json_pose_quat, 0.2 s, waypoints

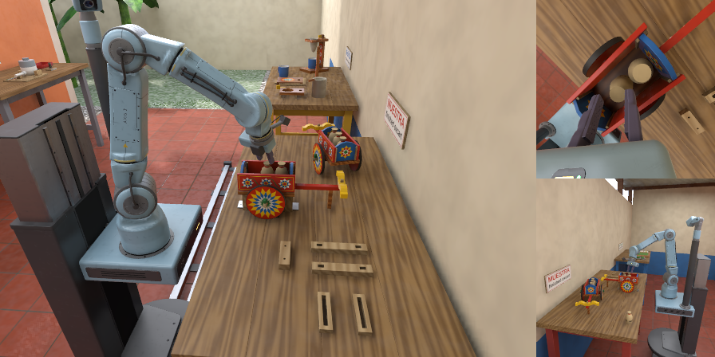R 445 108 178, 19 35 -92, 86 -50 -1, 33. Base. Camera 520 -808 637, -8 86 -50, 100 8 -1
{"arm": {"position": [0.445, 0.108, 0.178], "rotation": [0.108, -0.849, -0.486, -0.174], "gripper": 0.033}, "base": [0.000, 0.000, 0.000]}

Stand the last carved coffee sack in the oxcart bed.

{"arm": {"position": [0.440, 0.130, 0.199], "rotation": [0.106, -0.847, -0.493, -0.172]}}
